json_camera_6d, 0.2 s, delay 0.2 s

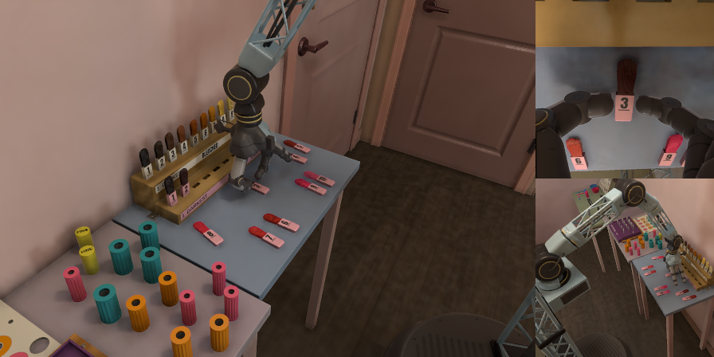R -37 9 1064, 3 80 60, 55 -51 66, 23, tips 0 -24 158, 30 124 157, 0 22 160, -30 125 157. Camera 1464, 5 -80 -60
{"arm": {"position": [-0.037, 0.009, 1.064], "rotation": [-0.836, -0.306, 0.456, 0.548, -0.513, 0.661], "gripper": 0.023, "thumb": [0.000, -0.024, 0.158], "index": [0.030, 0.124, 0.157], "middle": [0.000, 0.022, 0.160], "ring": [-0.030, 0.125, 0.157]}}

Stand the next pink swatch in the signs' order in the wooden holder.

{"arm": {"position": [-0.038, 0.017, 1.070], "rotation": [-0.836, -0.307, 0.454, 0.548, -0.513, 0.661], "gripper": 0.024, "thumb": [0.000, -0.024, 0.158], "index": [0.030, 0.125, 0.157], "middle": [0.000, 0.022, 0.160], "ring": [-0.030, 0.125, 0.157]}}
